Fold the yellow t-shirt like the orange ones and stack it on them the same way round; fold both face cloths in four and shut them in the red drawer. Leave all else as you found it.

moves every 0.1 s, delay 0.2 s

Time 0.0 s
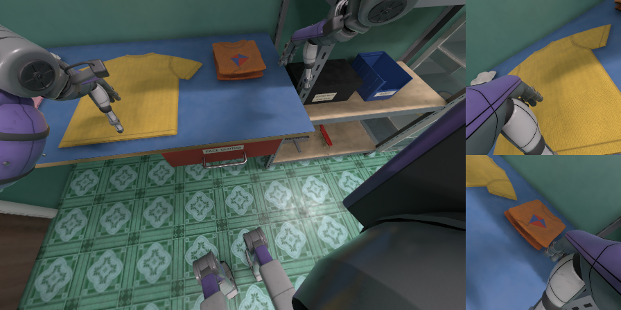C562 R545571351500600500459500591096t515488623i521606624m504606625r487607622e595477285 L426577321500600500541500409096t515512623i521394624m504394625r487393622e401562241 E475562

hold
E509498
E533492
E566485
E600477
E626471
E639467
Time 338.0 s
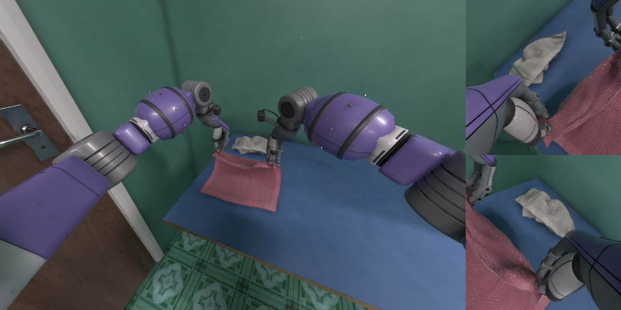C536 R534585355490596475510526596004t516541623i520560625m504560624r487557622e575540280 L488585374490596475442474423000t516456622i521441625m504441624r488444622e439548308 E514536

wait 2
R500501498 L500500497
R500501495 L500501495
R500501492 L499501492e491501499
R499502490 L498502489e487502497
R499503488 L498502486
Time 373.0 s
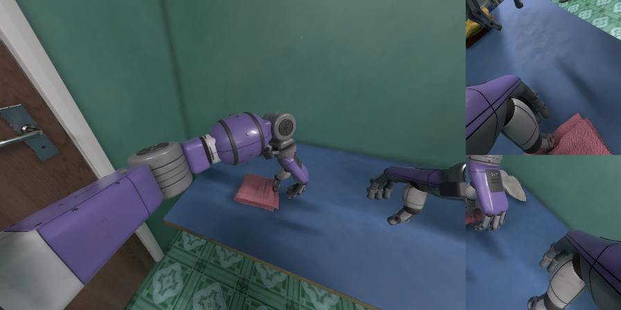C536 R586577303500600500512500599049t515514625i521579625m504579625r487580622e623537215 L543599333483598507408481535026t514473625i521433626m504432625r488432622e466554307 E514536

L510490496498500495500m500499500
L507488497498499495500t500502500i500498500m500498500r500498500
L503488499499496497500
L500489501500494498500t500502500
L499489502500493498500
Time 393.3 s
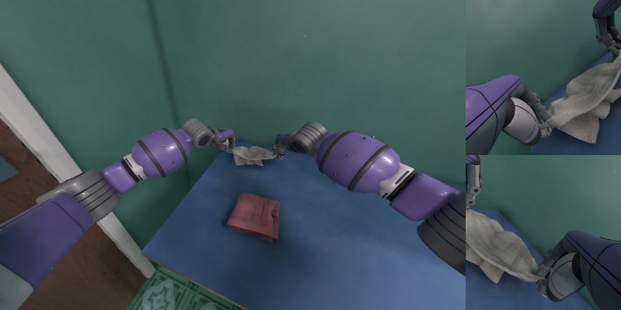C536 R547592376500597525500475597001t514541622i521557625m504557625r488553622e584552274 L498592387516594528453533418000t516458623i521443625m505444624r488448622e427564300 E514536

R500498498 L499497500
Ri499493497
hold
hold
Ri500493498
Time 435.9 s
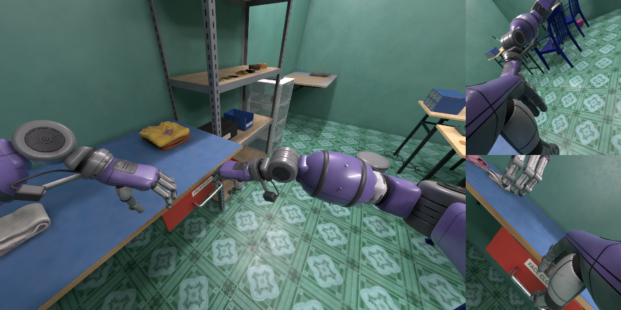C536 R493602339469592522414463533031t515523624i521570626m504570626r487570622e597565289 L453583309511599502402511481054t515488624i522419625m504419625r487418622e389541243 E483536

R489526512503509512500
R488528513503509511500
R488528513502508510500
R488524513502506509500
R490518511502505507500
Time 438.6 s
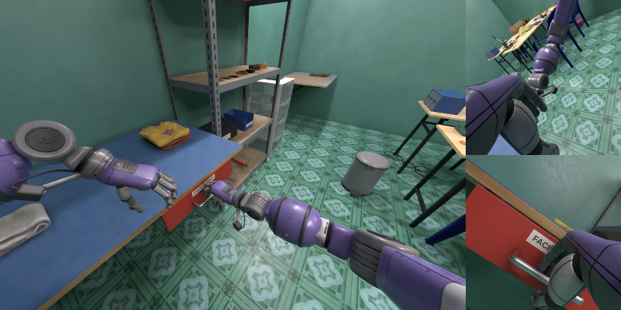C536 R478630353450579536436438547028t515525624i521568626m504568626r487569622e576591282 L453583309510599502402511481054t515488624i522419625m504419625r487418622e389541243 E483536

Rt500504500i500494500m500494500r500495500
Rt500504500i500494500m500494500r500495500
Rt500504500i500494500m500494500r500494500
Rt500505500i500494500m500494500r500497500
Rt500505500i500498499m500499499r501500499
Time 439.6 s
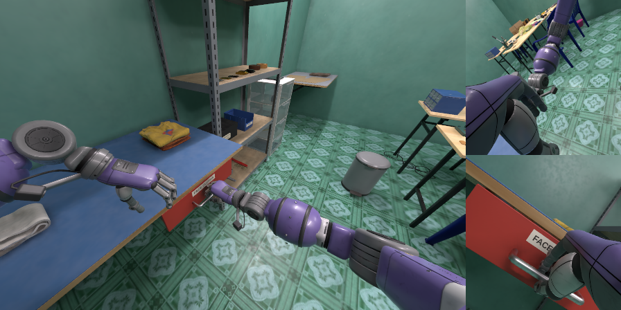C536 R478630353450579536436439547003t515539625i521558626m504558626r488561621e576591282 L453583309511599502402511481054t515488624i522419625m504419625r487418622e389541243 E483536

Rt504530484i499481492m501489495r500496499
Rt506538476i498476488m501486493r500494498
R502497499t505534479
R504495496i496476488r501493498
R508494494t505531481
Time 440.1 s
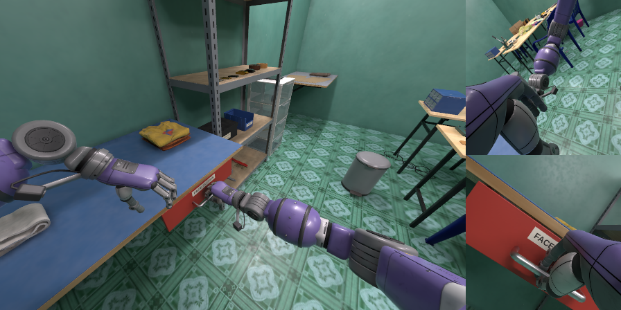C536 R479632353451579536436439547000t516547622i523556625m504553624r487560621e576591282 L453583309511599502402511481054t515488624i522419625m504419625r487418622e389541243 E483536

R512494492
R514494490
R515494489r500493497
R516494488
R516494488
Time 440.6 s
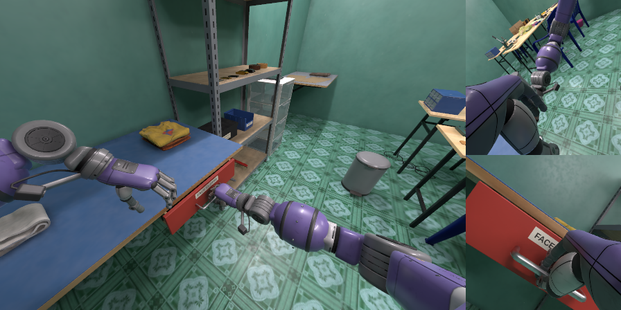C536 R484632349451579535436439547000t515546622i522556625m504553624r488559621e581591278 L453583309511599502402511481054t515488624i522419625m504419625r487418622e389541243 E483536

R517494488
R516494489
R516494488
R516494489
R516494488t505530482i498475487r501492497
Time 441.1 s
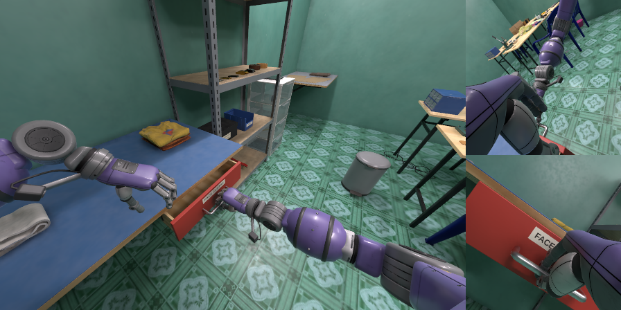C536 R491632344451579535436439547000t515546622i522556625m504553624r487559621e588590273 L453583309511599502402511481054t515488624i522419625m504419625r487418622e389541243 E483536

R516494488
R516494488
R516494489
R516494489
R516494489
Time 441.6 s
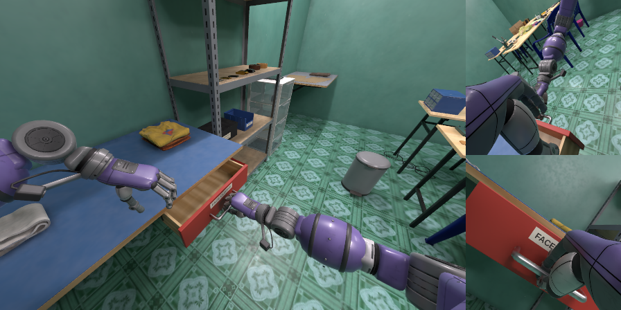C536 R499632338451579535436439547000t515546622i520555625m504553624r487558621e595588268 L453583309511599502402511481054t515488624i522419625m504419625r487418622e389541243 E483536

R517494488
R516494489m500491496r501492497
R515494490
R513494491
R511494493
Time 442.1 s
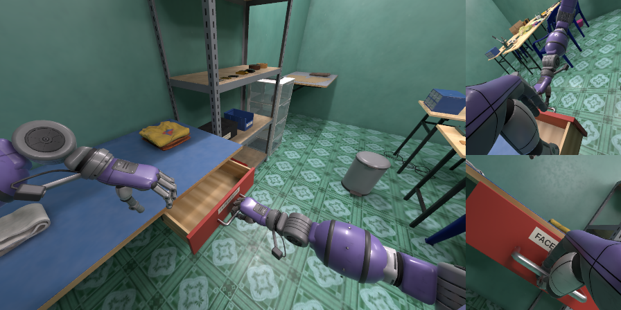C536 R506632333451579535436439547000t514546622i520555625m503552624r487558621e601586263 L453583309511599502402511481054t515488624i522419625m504419625r487418622e389541243 E483536

R508494495
R505494497
Rt506530483r501491496
hold
hold
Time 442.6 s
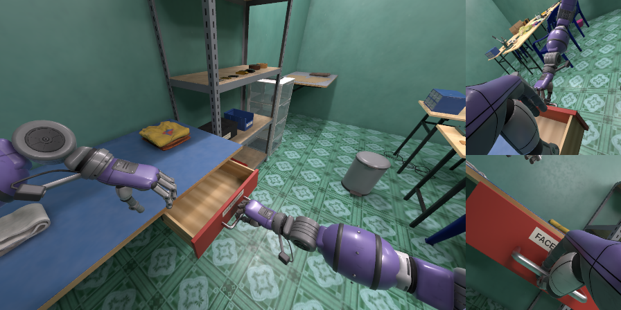C536 R508632331451579535436439547000t514546622i520555624m503552624r487557621e604585261 L453583309511599502402511481054t515488624i522419625m504419625r487418622e389541243 E483536

R504495498
R506495497
R508496495
R510497494
R511497492
R512497492
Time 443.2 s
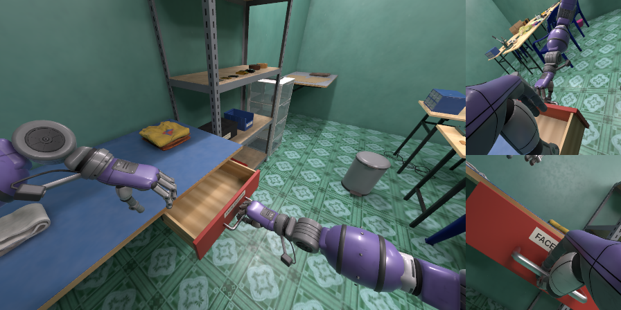C536 R510632330450579535436439547000t514546622i520555624m503552624r487557621e605583259 L453583309511599502402511481054t515488624i522419625m504419625r487418622e389541243 E483536

R513497491
R513497491
R514497491
R514497491
R513497491
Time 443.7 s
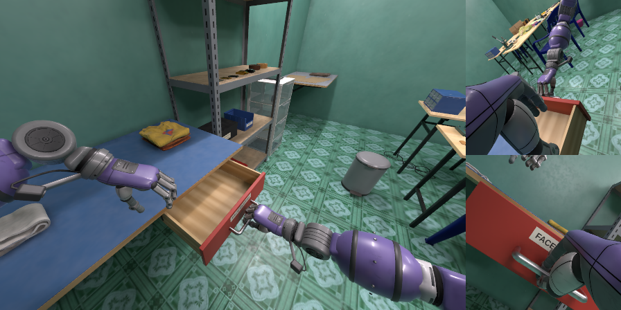C536 R517632325450579536436439546000t514547622i520555624m503551624r487557621e609580256 L453583309511599502402511481054t515488624i522419625m504419625r487418622e389541243 E483536

R513497491
R513497491t506529484i499475487m502493496r502491496
R513497491
R512497491
R510497492
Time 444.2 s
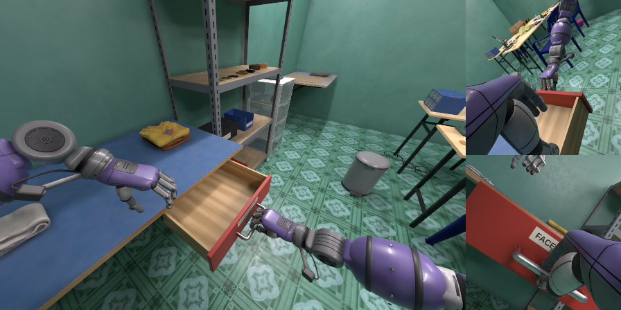C536 R522632321450579536436439547000t515547622i521555624m504552624r488557621e613577252 L453583309511599502402511481054t515488624i522419625m504419625r487418622e389541243 E483536

R508497493
R506497495
R504497496
hold
hold
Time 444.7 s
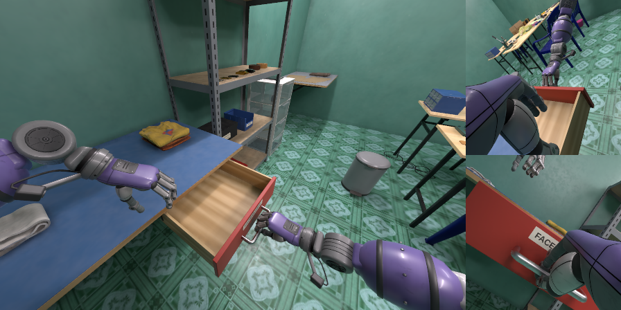C536 R525632319450579536436439547000t515547622i522555624m504552624r488557621e615575250 L453583309511599502402511481054t515488624i522419625m504419625r487418622e389541243 E483536

hold
R502498499
Rt504522489i498481491m500494497r500493497
Rt501508497i499493498m500498499r500498499
Rt500499500i500501500m500501500r500501500
Rt500499500i500501500m500501500r501501500
Rt500498500i500501500m500502500r500501500
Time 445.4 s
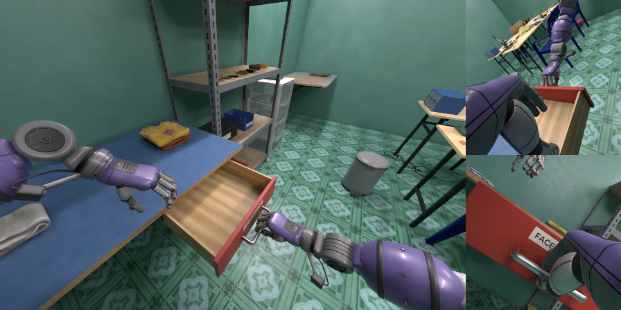C536 R525632320450579536436439547000t515545623i522556625m504553625r488558621e615575250 L453583309511599502402511481054t515488624i522419625m504419625r487418622e389541243 E483536

Ri500501499m500502499r500502499
Rt500492500i500504499m500506499r500505499
R500499500t500485501i500512499m500512499r500507499
R500499500t500484501i499516500m500515500r500513500
Rt500488501i499509501m500511501r500510501
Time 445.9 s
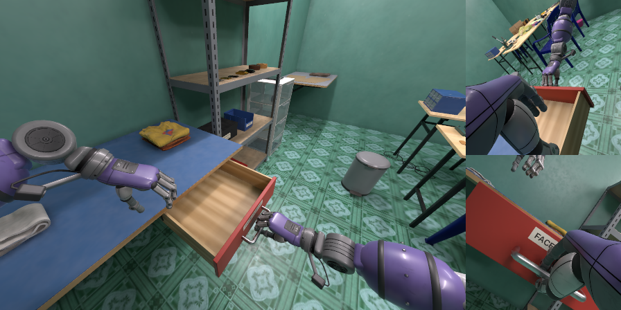C536 R525632320450579536436439547016t515534623i522566624m504563624r488566621e615574250 L453583309510599502402511481054t515488624i522419625m504419625r487418622e389541243 E483536

Ri500500501m500504501r500503501
Rm500499501r499497500
R501499500t500498500
R504496497i500499500m500499500
R508491494r500501500
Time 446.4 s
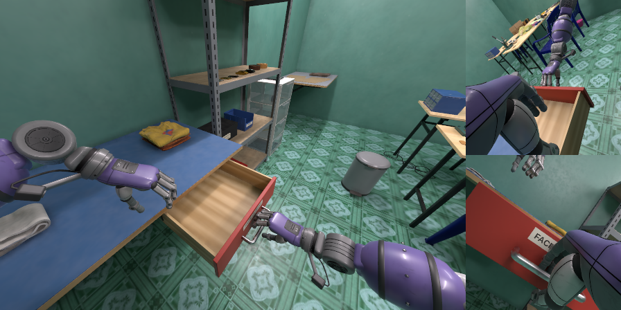C536 R526631319450579536436438547029t515525624i521570625m504569625r487570621e615574250 L453583309511599502402511481054t515488624i522419625m504419625r487418622e389541243 E483536

R512485491m500501500r500501500
R513480491t500498500i500502500m500502500r500502500
R507474495501498498500
R499469500501496496500t500497500i500503500m500502500r500502500
R490465504500495495500
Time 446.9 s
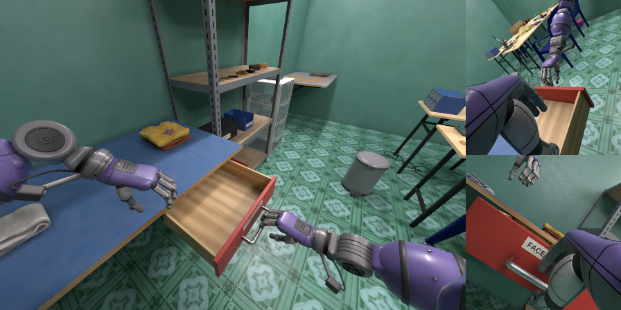C536 R530622316451579536435439546033t515523624i521571625m504571625r487572621e620565247 L453583309511599502402511481054t515488624i522419625m504419625r487418622e388541243 E483536

R485464507500494494500t500498500i500502500m500502500r500502500
R484470509501494494500
R485477509501494494500
R487483507500495495500t500498500i500501500m500502500r500501500
R488488506500495496500
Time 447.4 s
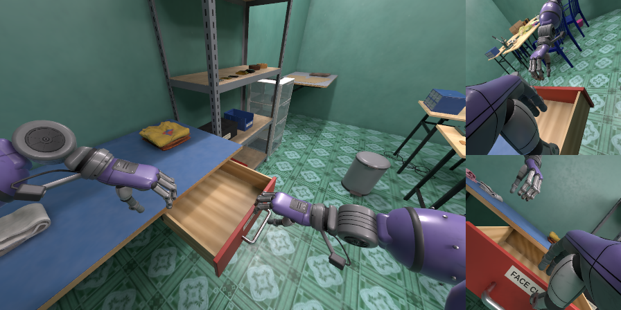C536 R523606320457584532424447537038t515520624i521573626m504573625r487574621e622554258 L453583309510599502402511481054t515488624i522419625m504419625r487418622e389541243 E483536

R491492505500495496500
R494493507500496496500
R495493507500497496500
R493493505500496496500t500499501i500502500m500501500r500502500
R488492507499493494500
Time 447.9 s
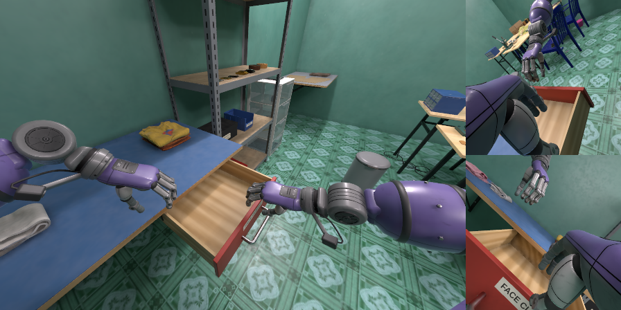C536 R519602322460587528418452532040t514519624i521574626m504575625r487575621e619547267 L453583309510599502402511481054t515488624i522419625m504419625r487418622e389541243 E483536

R481489512499490492500
R477487514499489491500t501499500i500501500m500501500r500501500
R477487514499489490500t501500500i499500500e477512530
R480487514499489490500t500498500i499502500m500502500r500502500e475509530
R482486514499488490500t500499500i500501500m500501500r501500500
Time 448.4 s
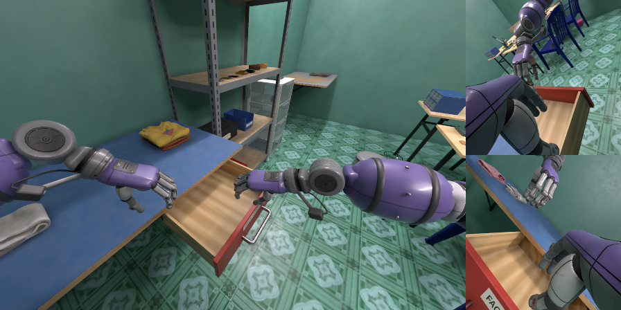C536 R509596328471594520407468516044t515518625i521576626m504577625r487577621e611553278 L453583309510599502402511481054t515488624i522419625m504419625r487418622e389541243 E483536

R485487513498487492500t500497500i500502500m500502500r501502500
R488488513497486494500t500499500i501500500m501500500r500500501
R491488515496486495500t500498500i500502500m500502500r500503500
R492488516496486496500t500500499i500501500m500501500r500501500
R494488517496486496500t500497500i500503500m500503500r500503500
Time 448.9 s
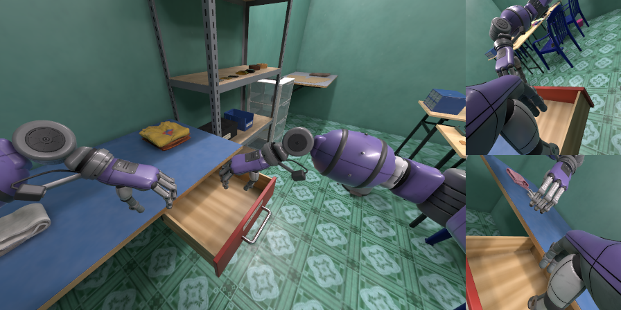C536 R503590335479597510402479495047t515515625i521578626m504578625r488579622e597556292 L453583309510599502402511481054t515488624i522419625m504419625r487418622e389541243 E483536

R496489518496486496500t500499500i500501500m500501500r500501500
R498489517497487496500t500497500i500502500m500502500r500502500
R499491516497488496500t500499500i500501500m500501500
R500494512498491497500t500498500i500502500
R500495508498493498500i500501500m500501500
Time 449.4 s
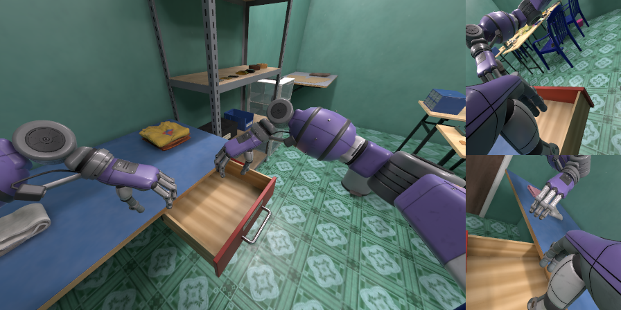C536 R502584344485599498406485471053t515513624i521581626m504581625r488582622e581554303 L453583309510599502402511481054t515488624i522419625m504419625r487418622e389541243 E483536

R501497504499496498500
R500499502
hold
hold
hold
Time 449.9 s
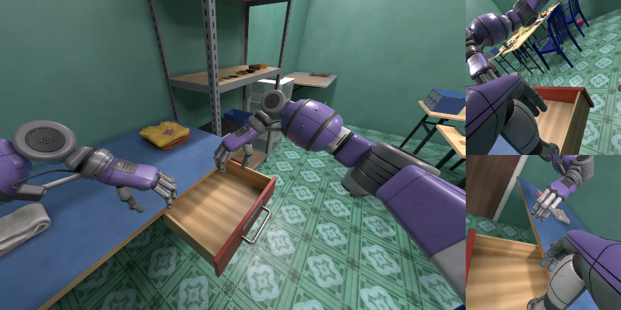C536 R502583345487599496407486466055t515512625i521582626m504582625r488582622e577553305 L453583309510599502402511481054t515488624i522419625m504419625r487418622e389541243 E483536

hold
B501501502
B504504509
B508510521
B514516534
B519522546
B522527556
